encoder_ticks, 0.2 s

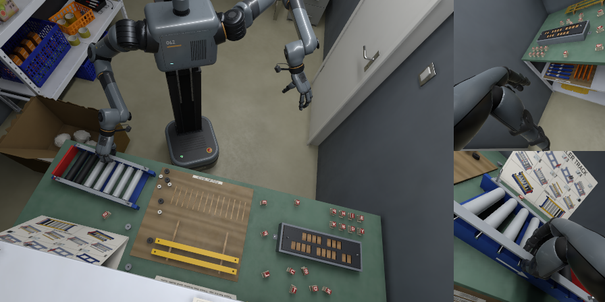R joints -37 40 0 124 0 -57 59, 368 -457 79, 3 -5 -100, 81 -58 6, 14, tips 16 34 123, 25 63 124, 6 64 125, -14 43 56. L joints 90 138 -98 128 -101 51 -140, 399 442 324, 0 0 -100, -90 -43 0, 96, tips 17 13 122, 29 -106 123, 6 -107 125, -18 -107 121. Torso joints 798. Base. Camera 951 -139 1178, -39 20 -90, 29 95 9
1627,2503,2044,3459,2047,1399,2718,14,16,34,123,25,63,124,6,64,125,-14,43,56,3067,3622,937,3506,902,2628,460,96,17,13,122,29,-106,123,6,-107,125,-18,-107,121,798,0,0,2048

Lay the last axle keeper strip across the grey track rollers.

1629,2499,2039,3451,2041,1406,2719,0,18,43,121,25,58,123,6,59,123,-13,43,56,3067,3624,936,3506,902,2627,458,96,17,13,122,29,-106,123,6,-107,125,-18,-107,121,798,0,0,2048
